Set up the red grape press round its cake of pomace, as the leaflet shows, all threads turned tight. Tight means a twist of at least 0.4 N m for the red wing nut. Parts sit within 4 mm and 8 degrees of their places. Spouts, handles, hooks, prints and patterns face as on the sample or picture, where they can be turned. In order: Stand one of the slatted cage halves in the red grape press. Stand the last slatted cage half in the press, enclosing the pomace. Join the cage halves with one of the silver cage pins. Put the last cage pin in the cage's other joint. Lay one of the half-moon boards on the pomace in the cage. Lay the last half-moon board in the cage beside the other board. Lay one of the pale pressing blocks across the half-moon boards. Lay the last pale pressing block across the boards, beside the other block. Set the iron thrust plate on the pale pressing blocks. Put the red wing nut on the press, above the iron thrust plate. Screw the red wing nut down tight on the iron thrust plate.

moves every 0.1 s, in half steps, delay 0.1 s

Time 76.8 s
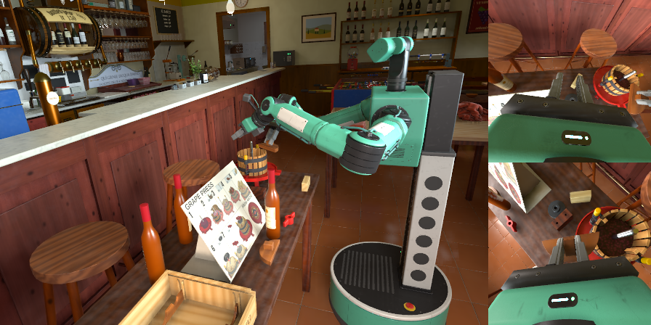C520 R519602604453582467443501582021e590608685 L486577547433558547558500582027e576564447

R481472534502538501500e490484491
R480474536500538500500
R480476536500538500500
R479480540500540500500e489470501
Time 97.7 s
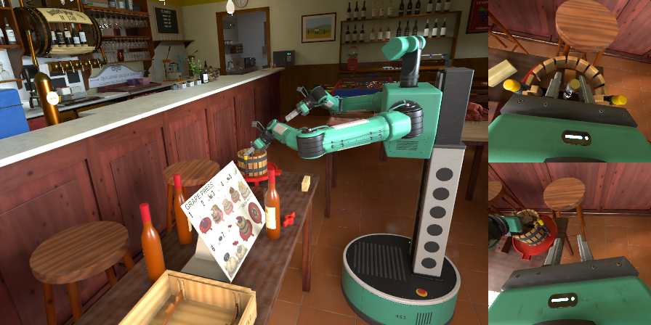C520 R550591678419558506508500600032e642590749 L493623633429565526534500594033e558582529

L476414488498502499523
L456432470498510493500
L445464451495518486500
L445494432494524484500
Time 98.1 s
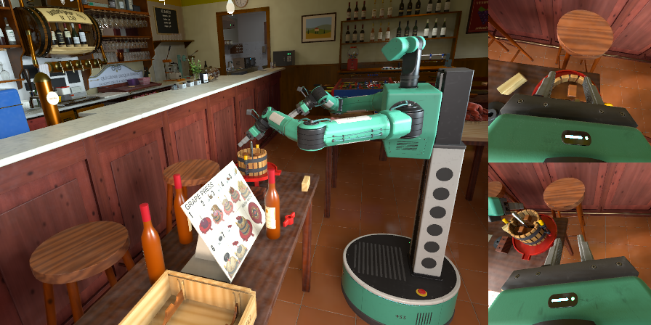C520 R551591679419558506508500600032e642591749 L485608627434569529540501592056e558573525

L456516424490528481500
L469530420490528481500
L478536418488530482500
L485540415488530484500
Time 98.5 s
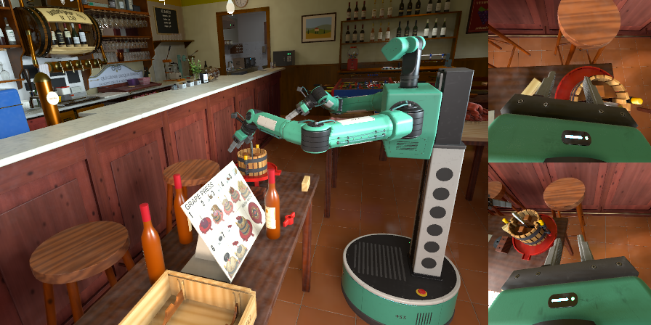C520 R551591678419558506508500600032e642591749 L477614611450580535558500581056e561574517

L489542415486530484500
L493546416486528484500
L497548415486528484500
L499550415483530485500e503510495
